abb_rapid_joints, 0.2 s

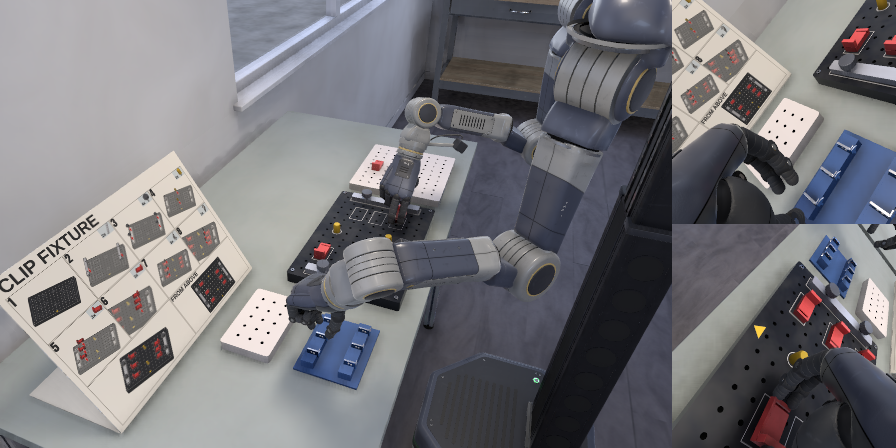R joints -17 10 -9 93 23 -85 -64, 384 -1 38, 11 -17 -98, 3 98 -17, 41, tips 16 19 124, 24 74 125, 6 75 125, -10 43 56, -22 42 51. L joints 60 21 -12 86 39 -93 -67, 410 435 81, 0 0 -100, -90 43 0, 20, tips 15 -29 124, 24 -64 125, 6 -64 125, -10 -40 66, -22 -39 59. Torso joints 724. Base. Camera 196 962 709, 28 -76 -59, -94 -35 1
T_ROB_R: MoveAbsJ [-16.5,9.8,-9.0,93.2,22.9,-84.8,-64.0], vmax, fine, tool0;
T_ROB_R: g_MoveTo 40.9;
T_ROB_R: Set_thumb [15.6,18.6,124.3];
T_ROB_R: Set_index [23.9,74.4,125.2];
T_ROB_R: Set_middle [5.9,74.6,125.2];
T_ROB_R: Set_ring [-10.0,43.2,55.7];
T_ROB_R: Set_little [-21.7,41.6,50.6];
T_ROB_L: MoveAbsJ [59.6,20.6,-11.5,85.9,39.1,-92.8,-67.0], vmax, fine, tool0;
T_ROB_L: g_MoveTo 19.6;
T_ROB_L: Set_thumb [14.7,-29.4,124.3];
T_ROB_L: Set_index [24.0,-64.0,125.3];
T_ROB_L: Set_middle [6.3,-64.1,124.8];
T_ROB_L: Set_ring [-10.1,-40.1,66.1];
T_ROB_L: Set_little [-21.6,-39.5,59.1];
Set_torso [724.4];
Set_base [0.0,0.0,0.0];

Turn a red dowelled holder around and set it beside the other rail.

T_ROB_R: MoveAbsJ [-16.2,9.4,-8.7,93.1,24.0,-83.7,-65.5], vmax, fine, tool0;
T_ROB_R: g_MoveTo 26.4;
T_ROB_R: Set_thumb [17.1,33.6,122.2];
T_ROB_R: Set_index [22.8,66.6,123.5];
T_ROB_R: Set_middle [6.4,68.2,122.9];
T_ROB_R: Set_ring [-10.1,43.5,55.5];
T_ROB_R: Set_little [-21.3,41.6,50.6];
T_ROB_L: g_MoveTo 19.7;
T_ROB_L: Set_thumb [14.9,-29.8,124.4];
T_ROB_L: Set_index [24.0,-63.9,125.4];
T_ROB_L: Set_middle [6.3,-63.5,124.8];
T_ROB_L: Set_ring [-10.2,-40.1,65.9];
T_ROB_L: Set_little [-21.4,-39.5,59.1];
Set_base [0.0,-0.1,0.0];
